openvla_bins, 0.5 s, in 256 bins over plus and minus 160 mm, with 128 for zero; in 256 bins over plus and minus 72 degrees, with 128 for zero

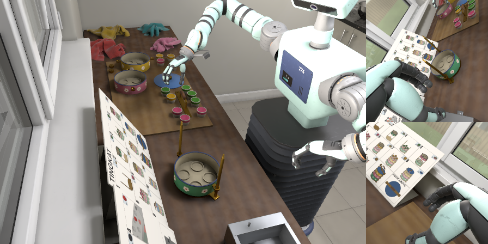R -36 -165 1181, -14 94 30, -81 7 -58, 53, tips 13 7 105, 18 72 105, 3 72 105. L 317 116 720, -13 74 65, 86 42 -30, 38, tips 13 -14 104, 18 -65 105, 4 -65 105. Base. Camera 796, 5 -78 -62

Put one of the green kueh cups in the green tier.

103 101 218 123 161 141 168 128 128 128 128 128 128 128 128 128 128 128 128 128 128 128 119 128 128 128 128 128 128 128 128 128 128 128 128
